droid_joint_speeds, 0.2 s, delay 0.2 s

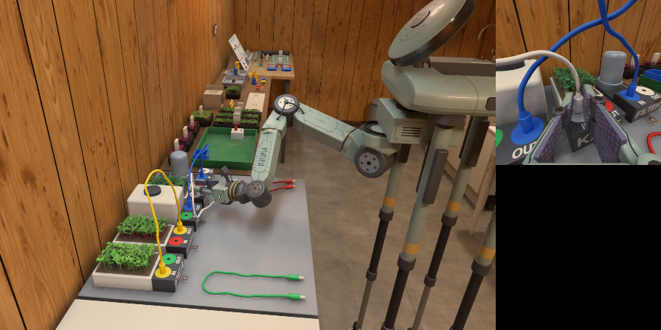R joints 36 106 -115 122 -161 98 122, 823 28 80, 90 -40 -19, -41 -91 0, 14. Torso joints 619. Base. Camera 560 1157 751, 7 -89 -45, -100 -9 2

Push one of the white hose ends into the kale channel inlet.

[-0.01, -0.04, -0.04, -0.02, -0.04, 0.00, 0.02, 1.00, -0.002, 0.000, 0.000, 0.00]
